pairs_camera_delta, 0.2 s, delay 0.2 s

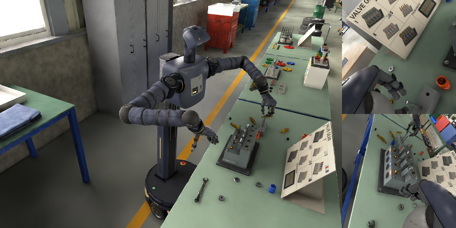R 150 147 1167, -2 85 53, 79 -31 53, 96, tips 15 -12 123, 21 106 124, 4 106 125, -13 107 122, -28 104 102. L 628 0 1615, -3 85 52, -54 -45 71, 18, tips 15 -30 124, 24 -64 126, 7 -64 125, -10 -40 66, -22 -39 59. Base. Camera 1823, 3 -85 -53

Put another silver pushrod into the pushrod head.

R: position x=+0 y=+0 z=+0 thumb thumb_x=+0 thumb_y=+0 thumb_z=+0 | L: position x=-1 y=+22 z=+12 rotation rx=+0.4 ry=+0.0 rz=+0.0 thumb thumb_x=+0 thumb_y=+0 thumb_z=+0 index index_x=+0 index_y=+0 index_z=+0 middle middle_x=+0 middle_y=+0 middle_z=+0 ring ring_x=+0 ring_y=+0 ring_z=+0 little little_x=+0 little_y=+0 little_z=-1 | base forward=+0 left=+0 turn_left=+0.0
